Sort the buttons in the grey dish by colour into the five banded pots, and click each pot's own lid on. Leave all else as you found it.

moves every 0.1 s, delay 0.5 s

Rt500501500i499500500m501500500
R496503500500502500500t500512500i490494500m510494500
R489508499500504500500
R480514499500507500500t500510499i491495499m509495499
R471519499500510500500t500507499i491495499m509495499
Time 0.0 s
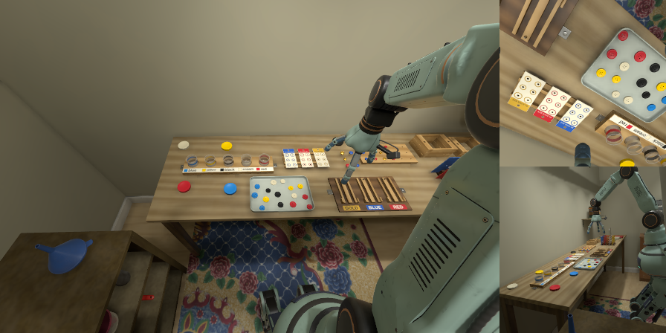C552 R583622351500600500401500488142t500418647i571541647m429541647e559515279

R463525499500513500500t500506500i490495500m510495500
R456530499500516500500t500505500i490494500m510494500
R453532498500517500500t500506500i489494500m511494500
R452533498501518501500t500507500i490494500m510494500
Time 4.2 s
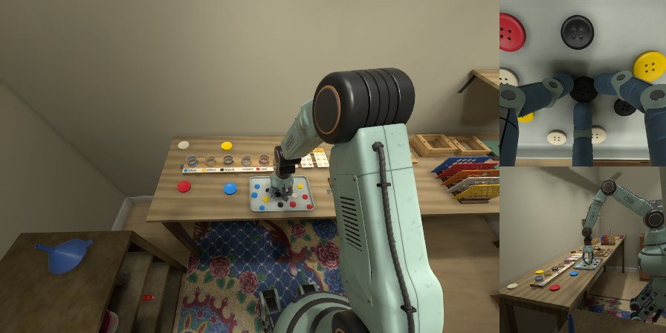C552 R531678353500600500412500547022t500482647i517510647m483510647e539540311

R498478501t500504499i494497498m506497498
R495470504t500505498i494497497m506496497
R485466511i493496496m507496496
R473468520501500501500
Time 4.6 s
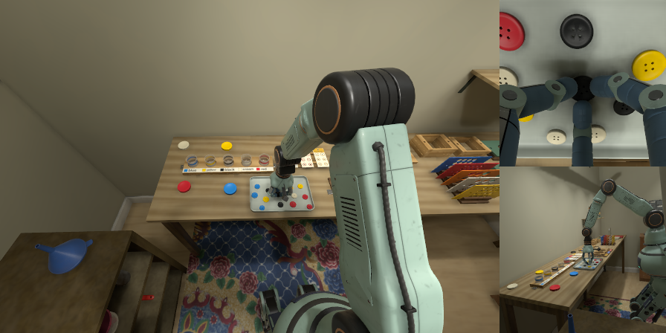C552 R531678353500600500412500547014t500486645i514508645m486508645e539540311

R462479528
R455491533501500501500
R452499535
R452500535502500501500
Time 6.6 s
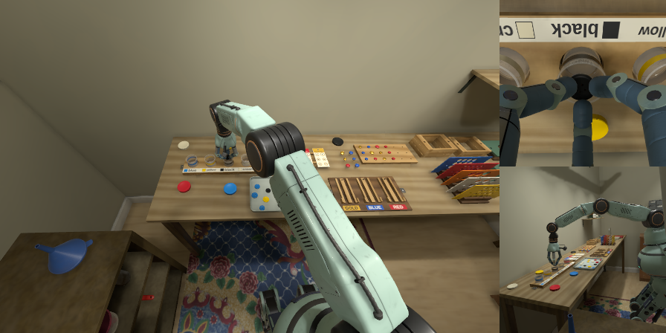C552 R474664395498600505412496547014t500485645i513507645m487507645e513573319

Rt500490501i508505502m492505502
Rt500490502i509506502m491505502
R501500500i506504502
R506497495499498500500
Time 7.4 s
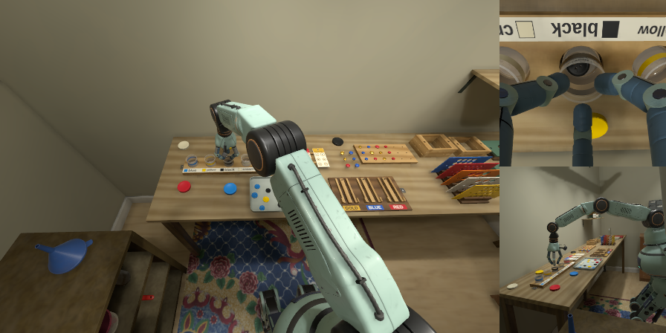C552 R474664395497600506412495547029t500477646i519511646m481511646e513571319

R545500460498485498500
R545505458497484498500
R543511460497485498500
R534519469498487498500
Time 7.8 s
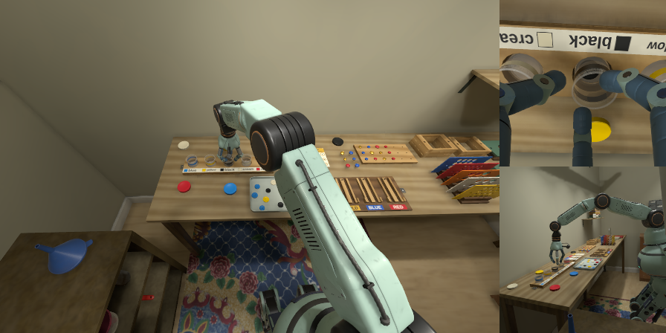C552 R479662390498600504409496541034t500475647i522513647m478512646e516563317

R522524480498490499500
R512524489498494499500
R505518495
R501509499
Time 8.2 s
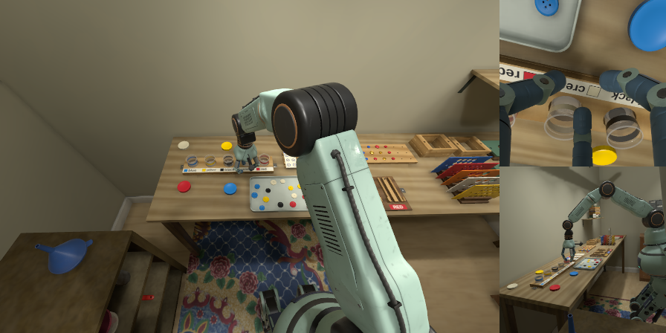C552 R497662374498600502402498521035t500475647i522513647m478512646e525545310

R500503500
hold
hold
R499506500500501500500t500506500i495497500m504498500
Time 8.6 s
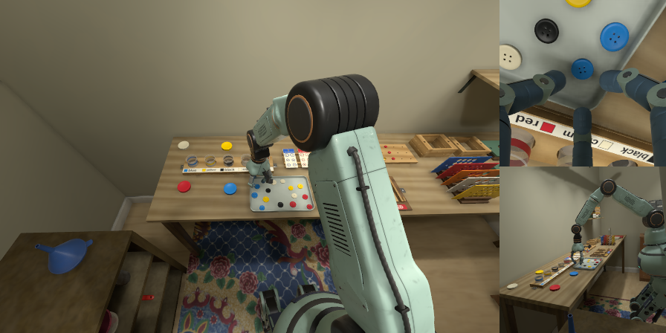C552 R508671364500600500400500506035t500475647i522513647m478512646e529543310

R500512499501503500500
R500513499t500506500i495497500m504498500
R500510499500501500500t500506500i495497500m504498500
Rt500505500i495497500m504498500
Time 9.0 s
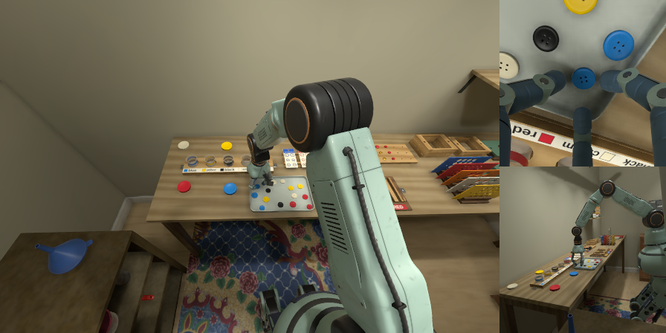C552 R509674364500600499400500505035t500475647i522513647m478512646e529545311

R500501500t500506500i495497500m504498500
Rt500502499i497498499m502499499
Rt500505497i494496496m506496497
Ri493496495m507496496
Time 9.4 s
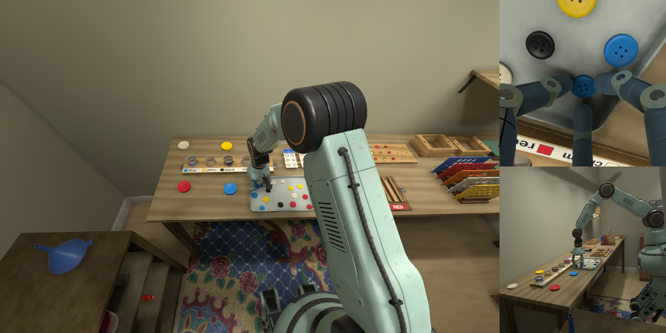C552 R509678363500600500400500508023t500481647i517510647m482510646e528547312

Rt500505497
Ri495498498
R500501500t500503499i494497498m505497498
R500496500t500504499i493497497m506497497
R500490500t500505498i492496496m507496496
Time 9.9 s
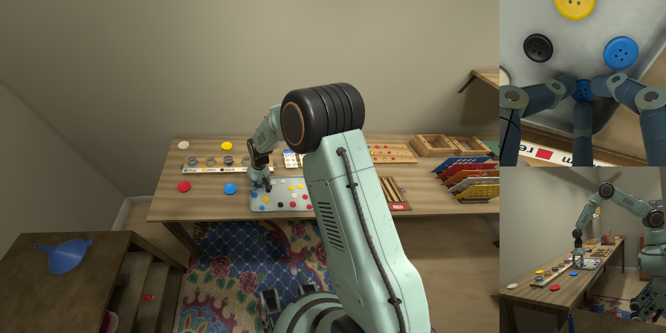C552 R509679363500600500400500508016t500485646i514508646m484509646e528547313

R498479501m508496496
R494470501501500501500i492495496
R482466504503500503500
R468467508505500504500
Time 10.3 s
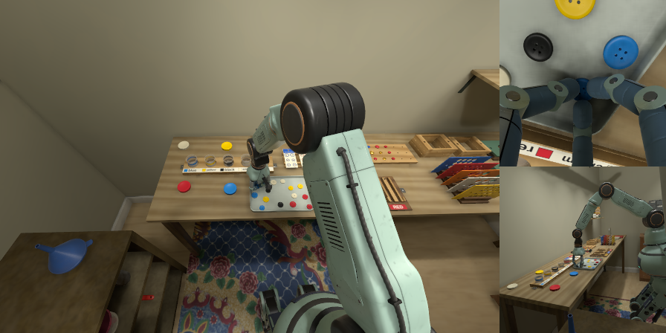C552 R509678363500600500400500508011t500488645i511506645m486508645e528547313

R456479512506500504500
R447491514506500505500
R443498514506500506500
R442500515507500506500
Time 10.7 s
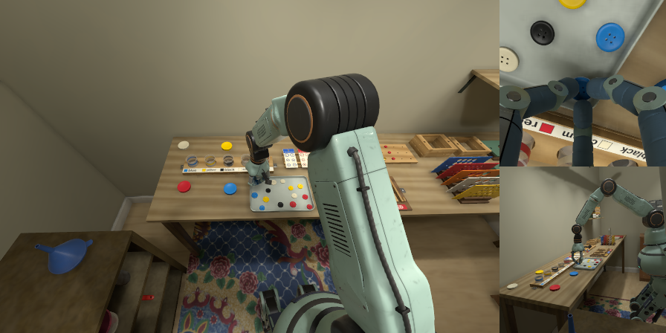C552 R507670364499600501400499508011t500487645i511506645m487508645e529542309

R443500515507500505500
R443500515507500506500
R443500515507500506500
R444501517507500506500
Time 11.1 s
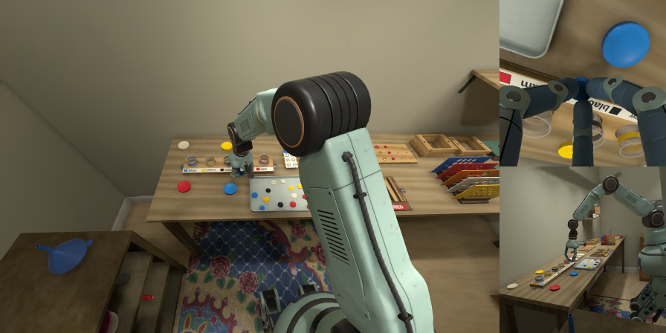C552 R486661369492599510401491508011t500487645i511506645m487508645e523540305

R446501522507500506500
R451500526507500505500
R460501527506500504500
R471502525504500504500
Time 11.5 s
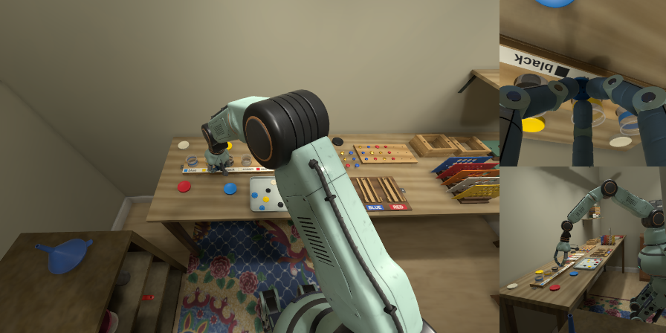C552 R461660376485597519402483507011t500487645i511506645m487508645e513547306

R481504519
R489505513
R494504507
hold
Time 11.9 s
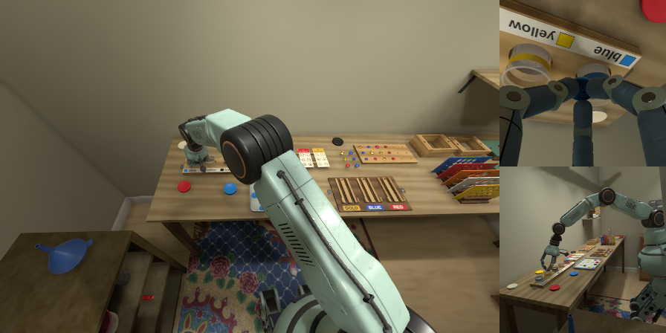C552 R438660386478593528403476505011t500487645i511506645m487508645e502560308

hold
R501499500501500500500
hold
hold
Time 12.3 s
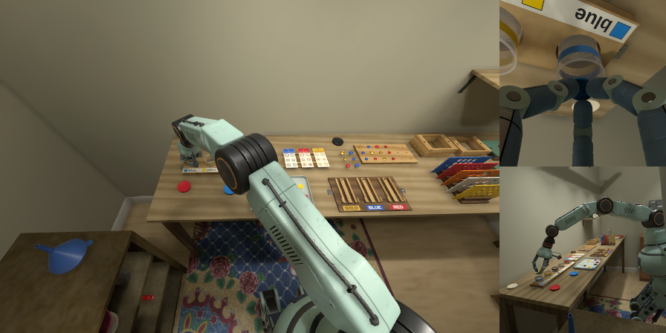C552 R431662393476592530404473505011t500487645i511506645m487508645e498573310

R500500500
R500499500t500501498i498498497m503498498
Rt500492500i507504500m495503500
Rt500486501i513507501m490506501
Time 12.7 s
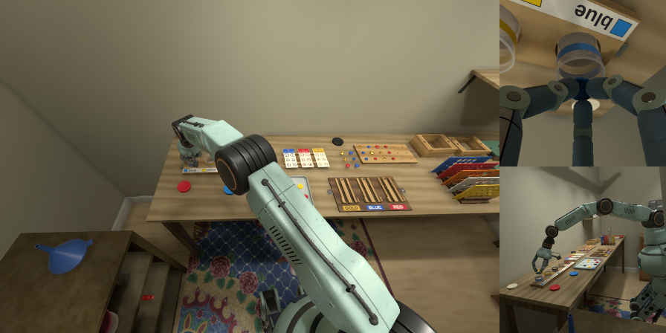C552 R431662393476592531404473504011t500487645i511506645m487508645e497574311

Rt500486502i513508502m489506502
R501500499t500492501i508505502
R508500496499499499500
R516499492498499499500
R527499486497499498500
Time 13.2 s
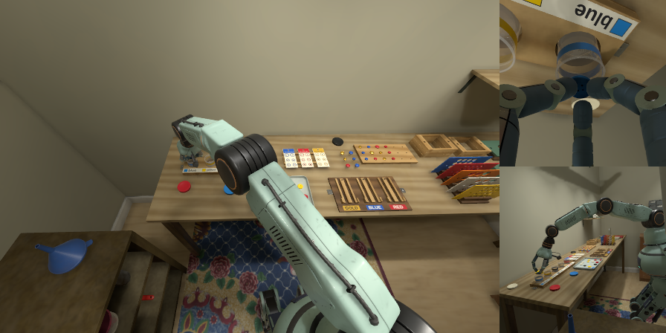C552 R431662393476592531404473504012t500486645i511506644m487508644e498574311

R536500481496499497500
R544500476494498496500
R551500473493497495500
R554499472493497495500
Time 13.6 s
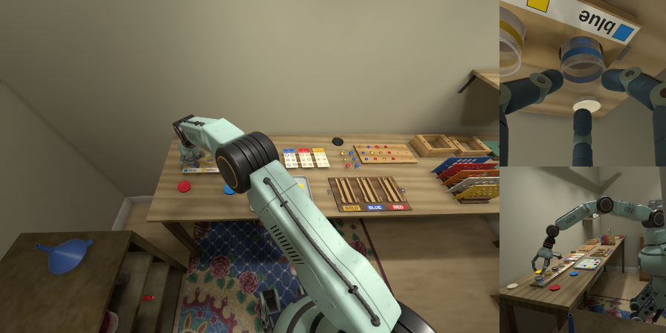C552 R433662392476592530404474504039t500472646i524514647m476514646e498572310

R555500471493497495500
R555500471493497495500
R556500471493497494500
R555500471493498494500
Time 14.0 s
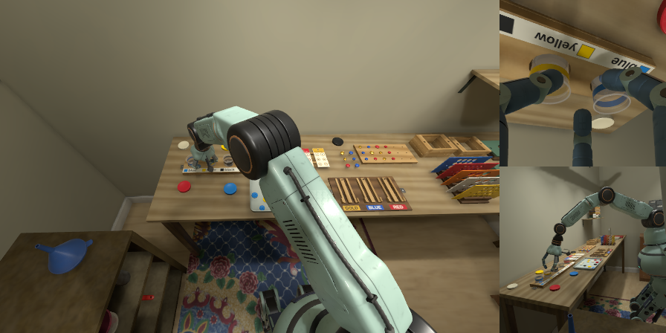C552 R447662385479595525403478503039t500472646i524514647m476514646e505558309

R555501471493498494500
R552505473493497495500
R549511474493497495500
R538519480495498496500
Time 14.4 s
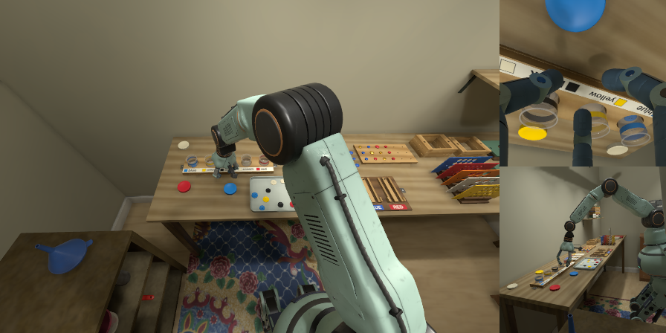C552 R474662370485598514401485500039t500472646i524514647m476514646e516544306

R526524487496499497500
R514523493
R505517498
R501510499
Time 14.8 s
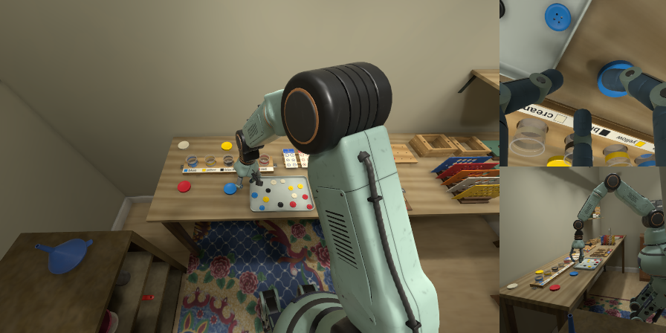C552 R497663358492600504400492497039t500472646i524514647m476514646e526536303

R500503500
hold
hold
R500506500t500505500i495497500m504498500
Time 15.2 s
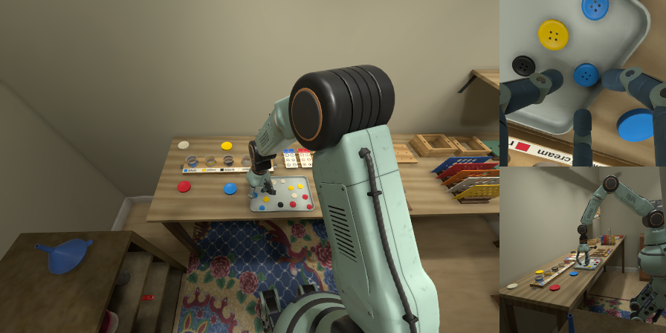C552 R507672352495600500400495496039t500472646i524514647m476514646e529538306

R500512500
R500512500t500505500i495497499
R500509500t500505500i495497499m504498500
R500505500t500505500i495497500
R500502500t500504500m504498500
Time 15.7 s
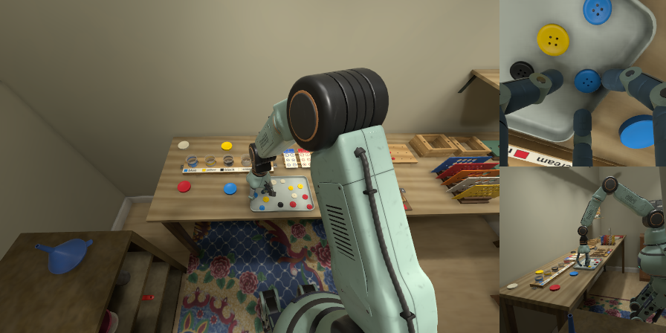C552 R507674352495600500400495496039t500472646i524514647m476514646e529539307

Rt500504500i501501500m499500500
Rt500504500i501501500
Rt500504501m499501500
Rt500504500
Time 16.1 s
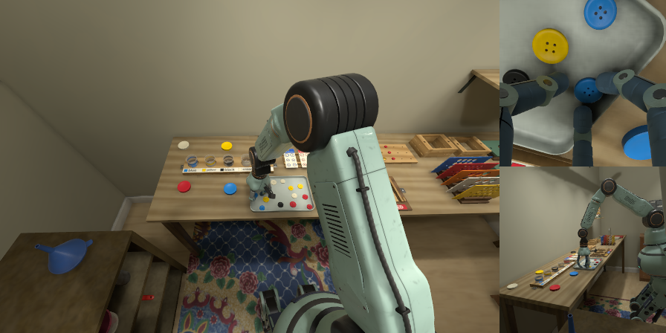C552 R507678352495600500400495496028t500479646i518510646m480511646e528542309

Rt500504500
Rt500501499i497498498m502499499
Rt500503498i492495496m507496497
R500501500i492495496m508496497
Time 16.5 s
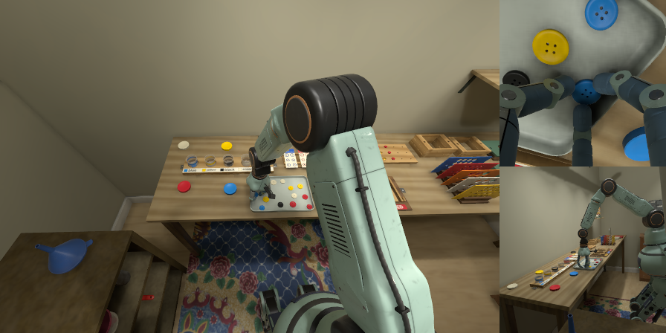C552 R507679352495600500400495496022t500484646i517509647m481511646e528542309

R500495500i494497498
R500489499t500503499i494498498m506497498
R498478500t500504499i494497498m506497498
R494470502501500500500t500505498i493496497m506496497
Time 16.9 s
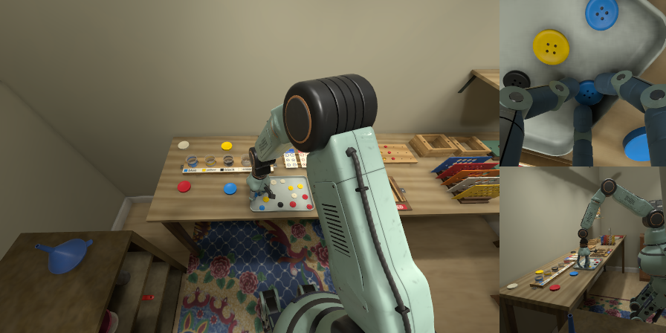C552 R507679352496600500400496496021t500488646i517510647m480511646e528542309

R482466508503500502500t500506497i492496496m507496496
R468468514505500503500
R456479520506500504500
R448492523507500504500
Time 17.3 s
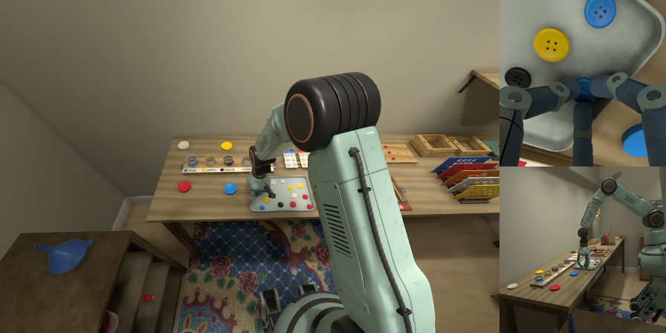C552 R507677352495600500400495496014t500489645i514507645m484509645e528541308

R445499524507500504500
R445500524507500505500
R444500525507500505500
R445500525507500505500
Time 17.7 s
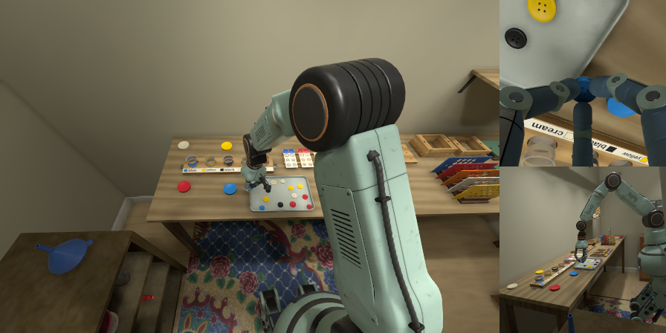C552 R499663356493600504400493496014t500489646i513508645m484509645e528534302

R445500525507500505500
R446501526507500505500
R449501529507500505500
R453501531507500505500
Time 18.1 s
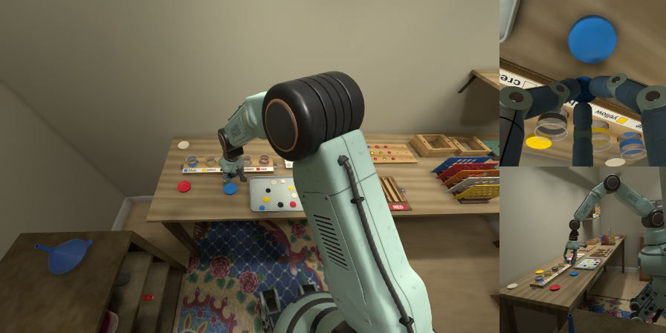C552 R476661366487598514401488495014t500489646i513508645m484509645e519540303

R462501530506501504500
R471502527504500503500
R480504521
R489506514
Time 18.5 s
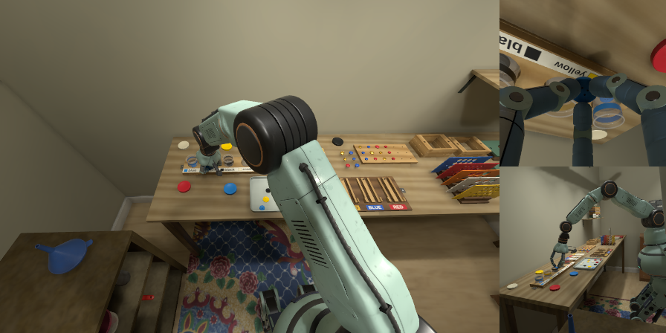C552 R452661377481595523402482494014t500489646i513508645m484509645e508551306

R495505507
hold
hold
hold
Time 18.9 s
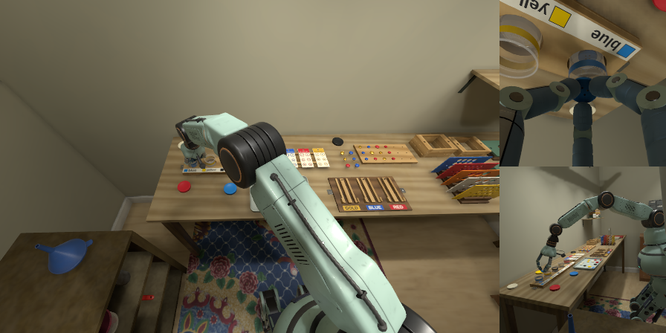C552 R435661390477592530403478493014t500489646i513508645m484509645e500567310

R500499500m507496497
Rt500501498i496498497m504498498
R500499500t500493500i503502500m499501500
Rt500487501i508504501m495503501
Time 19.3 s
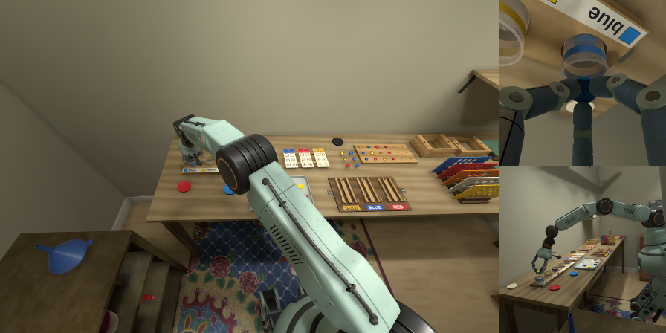C552 R432663394476592530403477492014t500489646i513508645m484509645e498574311

Rt500488502i509505502m494504502
R501500500
R508500497500501500500m498501501
R516499493499502499500
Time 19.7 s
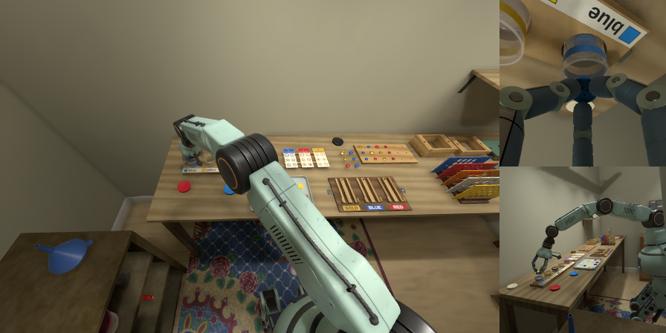C552 R432662394476592531403477492014t500489645i513508645m484509645e498574311

R527499489497503498500
R535500486495504498500
R545500482494505497500
R553499479493506496500
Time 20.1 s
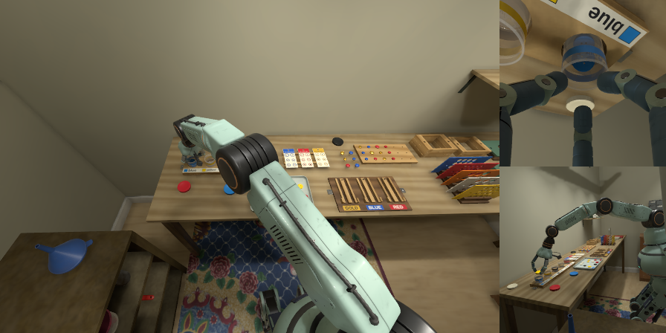C552 R432662394476592531403477492032t500476647i521512646m480512646e498574311

R555499478493506496500
R556500478493507496500
R555500478493507496500
R555500478493506496500
